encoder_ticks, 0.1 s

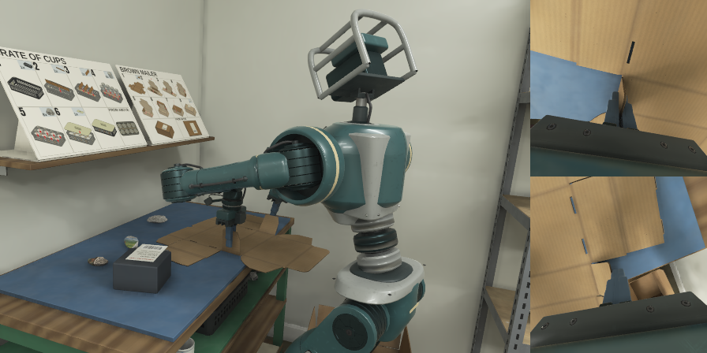R joints 33 39 -34 109 -136 97 29, 477 -233 72, 26 4 -96, 18 -98 1, 0. L joints 74 26 -94 100 -106 83 87, 416 65 48, 0 1 -100, 19 -98 -2, 2. Torso joints 363. Base. Camera -435 928 518, 63 -75 -19, -76 -65 6
2419,2495,1660,3285,504,3153,2373,0,2895,2341,983,3189,846,2997,3038,2,363,0,0,2048

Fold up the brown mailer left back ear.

2449,2467,1631,3308,504,3188,2419,3,2891,2339,984,3183,849,2990,3031,0,363,0,0,2048
